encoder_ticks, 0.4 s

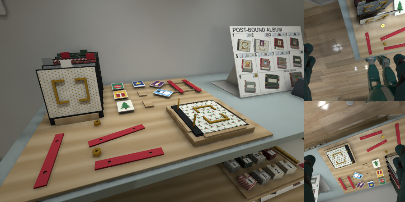R joints 109 45 -52 100 113 -112 -4, 362 -58 398, 0 0 -100, 0 100 0, 126, tips 0 -75 146, 12 74 147, -12 74 147. L joints 103 68 -68 74 -78 107 -59, 513 320 357, 1 0 -100, 0 -100 0, 126, tips 0 75 145, 12 -74 147, -12 -74 147. Torso joints 483. Base. Head 0 28. Camera 195 1 268, 89 0 -47, 0 -100 0
3284,2564,1451,3181,3331,772,1998,126,0,-75,146,12,74,147,-12,74,147,3215,2819,1274,2885,1159,3270,1378,126,0,75,145,12,-74,147,-12,-74,147,483,0,0,2048,2047,2367

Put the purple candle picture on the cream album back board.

3286,2562,1451,3178,3331,771,1999,126,0,-75,146,12,74,147,-12,74,147,3215,2820,1274,2884,1159,3270,1375,126,0,75,145,12,-74,147,-12,-74,147,483,92,-22,2134,2048,2366
